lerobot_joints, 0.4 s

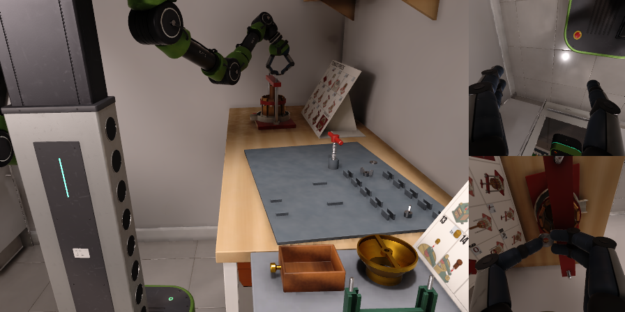R joints 29 56 69 -34 -98 -134, 643 -611 1106, 2 -3 -100, -3 100 -3, 10, tips 0 -15 129, 12 13 131, -12 13 130. L joints 0 -43 129 0 -108 0, 191 220 746, 30 0 -95, -95 0 -30, 126, tips 0 75 145, 12 -74 147, -12 -74 147. Torso joints 601. Base. Camera -992 -523 1339, 93 8 -36, 7 -100 -4
{"right_j1.pos": 29.4, "right_j2.pos": 56.0, "right_j3.pos": 68.8, "right_j4.pos": -34.4, "right_j5.pos": -97.5, "right_j6.pos": -133.8, "right_grip.pos": 8, "right_thumb_x.pos": 0.0, "right_thumb_y.pos": -14.7, "right_thumb_z.pos": 128.8, "right_index_x.pos": 11.5, "right_index_y.pos": 12.8, "right_index_z.pos": 130.8, "right_middle_x.pos": -11.5, "right_middle_y.pos": 12.7, "right_middle_z.pos": 130.3, "left_j1.pos": -0.2, "left_j2.pos": -43.0, "left_j3.pos": 128.8, "left_j4.pos": -0.1, "left_j5.pos": -108.4, "left_j6.pos": 0.1, "left_grip.pos": 100, "left_thumb_x.pos": 0.0, "left_thumb_y.pos": 75.1, "left_thumb_z.pos": 145.4, "left_index_x.pos": 11.5, "left_index_y.pos": -74.0, "left_index_z.pos": 146.6, "left_middle_x.pos": -11.5, "left_middle_y.pos": -74.0, "left_middle_z.pos": 146.6, "t1.pos": 601.2, "forward.pos": 0.0, "left.pos": 0.0, "turn_left.pos": 0.0}

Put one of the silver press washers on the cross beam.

{"right_j1.pos": 29.5, "right_j2.pos": 55.8, "right_j3.pos": 69.1, "right_j4.pos": -34.3, "right_j5.pos": -97.6, "right_j6.pos": -133.9, "right_grip.pos": 5, "right_thumb_x.pos": 0.0, "right_thumb_y.pos": -12.2, "right_thumb_z.pos": 127.2, "right_index_x.pos": 11.5, "right_index_y.pos": 11.4, "right_index_z.pos": 130.2, "right_middle_x.pos": -11.5, "right_middle_y.pos": 10.9, "right_middle_z.pos": 128.8, "left_j1.pos": -0.4, "left_j2.pos": -43.1, "left_j3.pos": 128.9, "left_j4.pos": 0.0, "left_j5.pos": -108.3, "left_j6.pos": 0.2, "left_grip.pos": 100, "left_thumb_x.pos": 0.0, "left_thumb_y.pos": 75.2, "left_thumb_z.pos": 145.4, "left_index_x.pos": 11.5, "left_index_y.pos": -74.1, "left_index_z.pos": 146.5, "left_middle_x.pos": -11.5, "left_middle_y.pos": -74.1, "left_middle_z.pos": 146.5, "t1.pos": 601.1, "forward.pos": 2.7, "left.pos": -1.5, "turn_left.pos": 3.3}
